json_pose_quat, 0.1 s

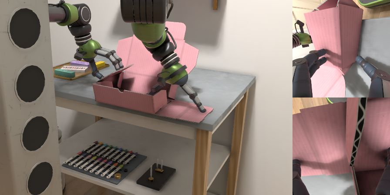R 469 -133 757, 8 0 -100, 5 100 0, 126, tips 0 -102 127, 12 104 128, -12 103 128. L 474 118 835, 12 -74 -67, 13 68 -72, 73, tips 0 46 146, 12 -45 146, -12 -45 147. Base. Camera -512 -556 1170, 83 45 -34, 48 -88 2
{"right": {"position": [0.469, -0.133, 0.757], "rotation": [0.039, 0.025, 0.999, -0.001], "gripper": 0.126, "thumb": [0.000, -0.102, 0.127], "index": [0.012, 0.104, 0.128], "middle": [-0.012, 0.103, 0.128]}, "left": {"position": [0.474, 0.118, 0.835], "rotation": [0.081, 0.037, 0.912, -0.401], "gripper": 0.073, "thumb": [0.000, 0.046, 0.146], "index": [0.012, -0.045, 0.146], "middle": [-0.012, -0.045, 0.147]}, "base": [0.000, 0.000, 0.000]}

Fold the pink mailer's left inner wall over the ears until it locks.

{"right": {"position": [0.466, -0.134, 0.747], "rotation": [0.036, 0.023, 0.999, -0.011], "thumb": [0.000, -0.099, 0.130], "index": [0.012, 0.092, 0.136], "middle": [-0.012, 0.104, 0.127]}, "left": {"position": [0.474, 0.117, 0.831], "rotation": [0.079, 0.037, 0.905, -0.417], "gripper": 0.074, "index": [0.012, -0.046, 0.146]}}
